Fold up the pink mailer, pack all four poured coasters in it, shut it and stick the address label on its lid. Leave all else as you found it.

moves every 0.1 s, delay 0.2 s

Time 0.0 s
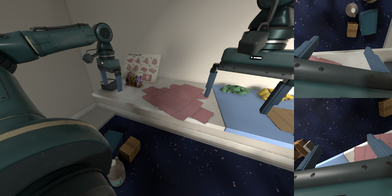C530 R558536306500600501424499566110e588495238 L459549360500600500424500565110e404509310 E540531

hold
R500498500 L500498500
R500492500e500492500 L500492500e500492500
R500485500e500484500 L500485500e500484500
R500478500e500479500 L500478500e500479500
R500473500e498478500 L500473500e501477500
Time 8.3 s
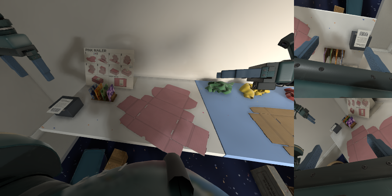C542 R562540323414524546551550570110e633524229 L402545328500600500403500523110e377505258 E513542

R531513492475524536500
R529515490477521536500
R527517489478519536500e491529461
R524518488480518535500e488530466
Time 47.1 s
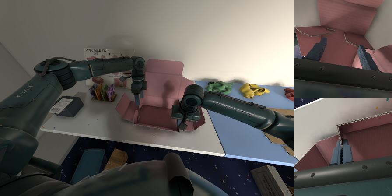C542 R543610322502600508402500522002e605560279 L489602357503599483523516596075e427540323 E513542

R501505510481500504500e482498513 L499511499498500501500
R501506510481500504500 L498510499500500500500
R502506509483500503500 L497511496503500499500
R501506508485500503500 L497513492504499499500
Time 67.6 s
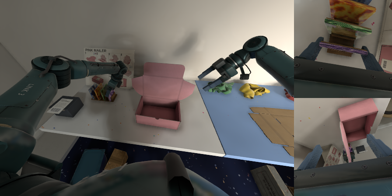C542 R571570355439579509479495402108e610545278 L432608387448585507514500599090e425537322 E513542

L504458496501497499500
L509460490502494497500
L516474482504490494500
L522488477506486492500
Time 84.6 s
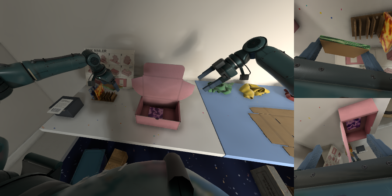C542 R571570355439579509479495402108e610544278 L445593375515595528413499550090e391536302 E513542

L541496466503493499500
L547499473503493498500
L550502479503493498500
L552504483503494498500
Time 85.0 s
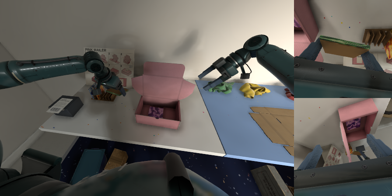C542 R571569355439579509479495402108e610544278 L460589358513593534408499540090e389533300 E513542

L553505485503494498500e540496530
L553505485503494498500e545496529
L552506485503494498500e548498526
L552507486503494498500
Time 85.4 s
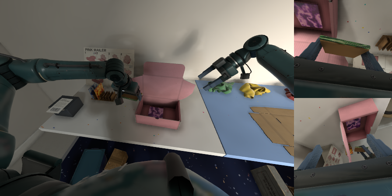C542 R571570355439579509479495402108e610544278 L482590350512591539405499530090e403532312 E513542

L550513490503494498500
L545522495502495498500
L530536504501497499500
Re500499500 L516545511501499499500e520523504
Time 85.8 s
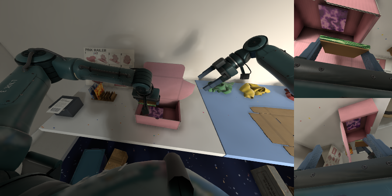C542 R571570355439579509479495402108e610544278 L504594345509589544402499522090e425533322 E513542

L506546514e509523501
L502540512e506520500
L500531507
L500521503
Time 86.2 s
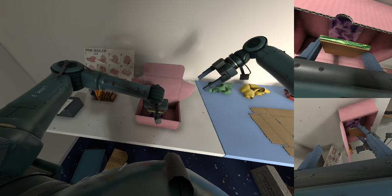C542 R571571355439579509479495402108e610544278 L513612348509588546402500519090e436543324 E513542

L499511500
L499505500
hold
hold
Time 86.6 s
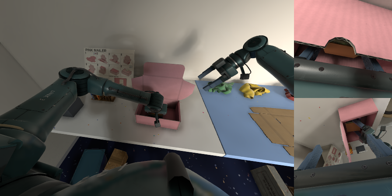C542 R571570355439579509479495402108e610544278 L513620350508588547402499519090e438547324 E513542

L499505500499500499519
hold
hold
hold
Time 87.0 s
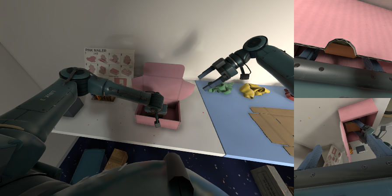C542 R571570355439579509479495402108e610544278 L513620350508588547402499519092e438547324 E513542

L499499500
hold
L500498499499500500500
L498488493497500500500
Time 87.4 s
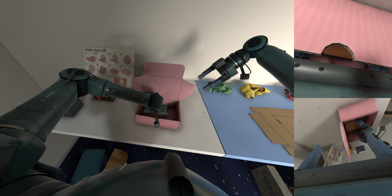C542 R571570355439579509479495402108e610544278 L513622350509588546402500519109e438548324 E513542

L496475486496500501500
L495459481497500501500e492474501
L491450481497501502500
L475452490495507507500
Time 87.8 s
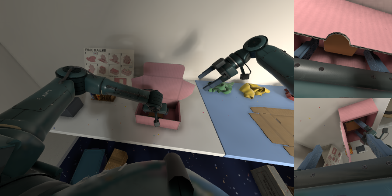C542 R571570355439579509479495402108e610544278 L512616347508590543402500519109e436545324 E513542

L457460501492513513500
L444470510490517516500
L439478516489519518500
L436482519488520520500e468485486
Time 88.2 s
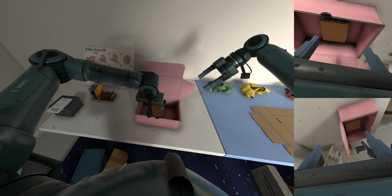C542 R571569355439579509479495402108e610544278 L502596342504593536404493528109e427532322 E513542

L435484520487520520500e475486487
L436488523487521521500
L437492528486523523500
L439498534484524524500
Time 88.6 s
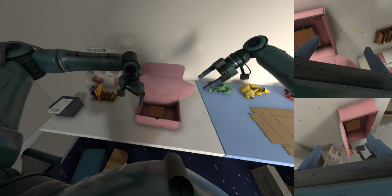C542 R571570355439579509479495402108e610544278 L476588349487597521421478557109e412527316 E513542

L442505538483525525500
L445512542482526526500e521502511
L450515545482526527500e528504513
L452516546482525527500e532510514
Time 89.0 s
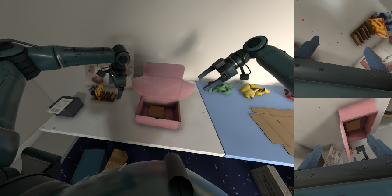C542 R571570355439579509479495402108e610544278 L450587363461592508455474585109e411526316 E513542

L455517545483524525500e531515512
L463514538487521520500
L474510528490516516500
L486505516495509509500
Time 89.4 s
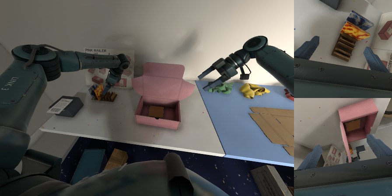C542 R571570355439579509479495402108e610544278 L429594381433574505497490599109e424530321 E513542

hold
hold
hold
hold
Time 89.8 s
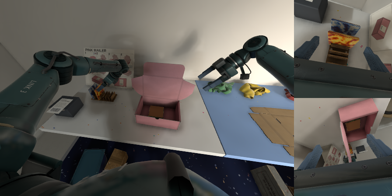C542 R571570355439579509479495402108e610544278 L422596388424565509512501599109e429534323 E513542

hold
L500501500
hold
hold
hold
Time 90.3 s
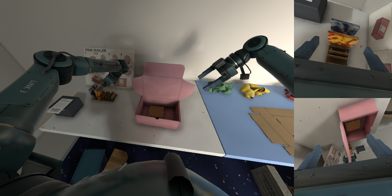C542 R571570355439579509479495402108e610544278 L422596388424565509512500599109e429534323 E513542

L494507501
L486514502
L480520502500501501500
L478523502
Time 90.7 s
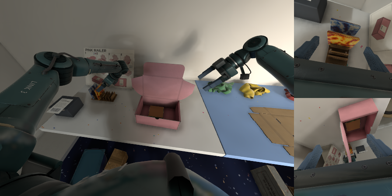C542 R571570355439579509479495402108e610544278 L420598389424564509512500599109e428535323 E513542

L480520502
L484514503
L491507502500500499500
hold
